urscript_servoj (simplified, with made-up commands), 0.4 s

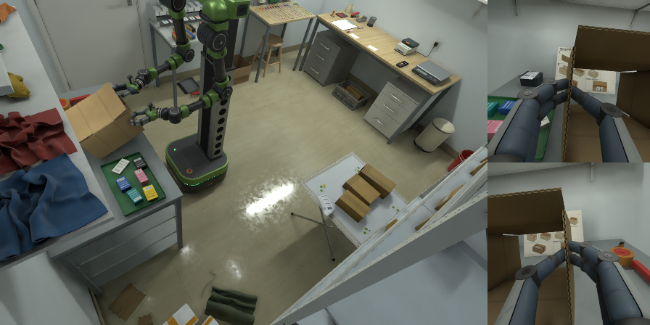R joints -14 -20 107 94 -28 -4, 542 -82 232, 100 4 -2, 4 -100 0, 0, tips 0 -8 145, 12 6 147, -12 6 146. L joints 6 -22 109 91 -44 -3, 535 177 231, 100 2 -3, 2 -100 -1, 0, tips 0 7 144, 12 -7 146, -12 -7 146. Torso joints 715. Base. Camera 809 1331 1333, -46 -43 -77, -81 57 16
right: servoj([-0.2426, -0.3471, 1.8659, 1.6341, -0.4940, -0.0698])
right: rq_move(255)
right: set_thumb([0.000, -0.008, 0.145])
right: set_index([0.012, 0.006, 0.147])
right: set_middle([-0.012, 0.006, 0.146])
left: servoj([0.0962, -0.3922, 1.9028, 1.5969, -0.7751, -0.0476])
left: rq_move(255)
left: set_thumb([0.000, 0.007, 0.144])
left: set_index([0.012, -0.007, 0.146])
left: set_middle([-0.012, -0.007, 0.146])
set_torso([0.715])
set_base([0.000, 0.000, 0.0000])

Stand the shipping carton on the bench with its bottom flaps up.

right: servoj([-0.1759, -0.2252, 2.1586, 0.7810, -0.8500, 1.0478])
right: set_thumb([0.000, 0.023, 0.123])
right: set_index([0.012, -0.021, 0.130])
right: set_middle([-0.012, -0.020, 0.131])
left: servoj([0.0462, -0.2616, 2.1895, 0.9345, -0.9695, 0.9069])
left: set_thumb([0.000, -0.022, 0.124])
left: set_index([0.012, 0.018, 0.131])
left: set_middle([-0.012, 0.021, 0.131])
set_base([0.000, 0.000, 0.0001])
